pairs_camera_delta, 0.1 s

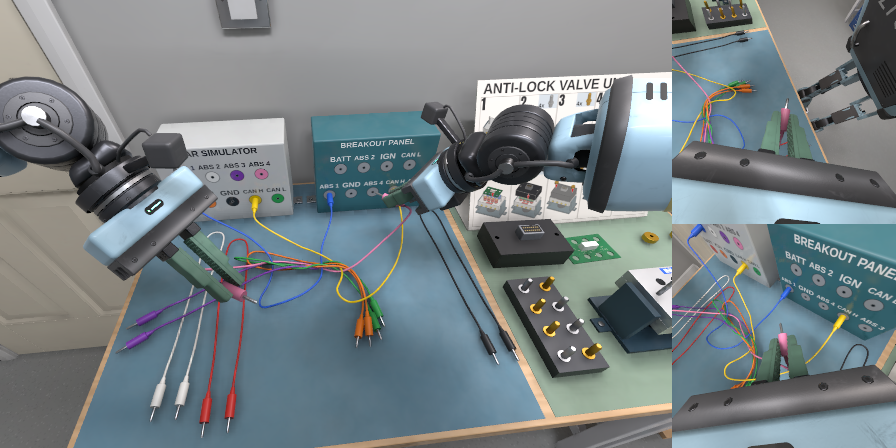R 99 -45 544, -52 22 82, 61 -57 55, 11. L -121 66 352, 61 72 34, -43 65 -62, 11. Base. Head 0 46. Camera 514, 0 -70 -72

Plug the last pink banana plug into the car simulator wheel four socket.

R: position x=-2 y=+7 z=+30 rotation rx=+0.0 ry=+8.4 rz=+8.6 grip=-11 | L: position x=-4 y=-19 z=+20 rotation rx=+0.0 ry=-8.0 rz=-8.2 grip=-11 | base forward=+0 left=+0 turn_left=+0.0
